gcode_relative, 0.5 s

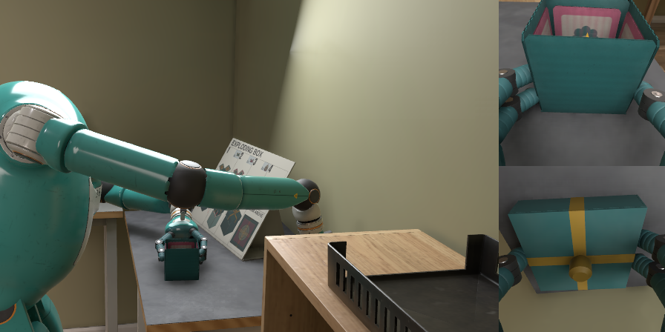R 657 -288 23, 25 -1 -97, 6 100 0, 88, tips 0 -54 146, 12 52 147, -12 50 147. L 360 -52 33, -11 -93 -34, -99 12 0, 80, tips 0 52 146, 12 -44 147, -12 -45 147. Base. Camera 142 -1560 593, 24 95 -20, 97 -24 3

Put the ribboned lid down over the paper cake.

T1 G91 G1 X0.0 Y-0.1 Z7.4 A0.0 B0.0 C0.0 S70.3
T1 M100 (thumb) 0.0 9.7 0.2
T1 M100 (index) 0.0 -8.5 -0.3
T1 M100 (middle) 0.0 -8.7 -0.1
T2 G91 G1 X0.0 Y0.0 Z0.0 A0.0 B0.0 C0.0 S64.9
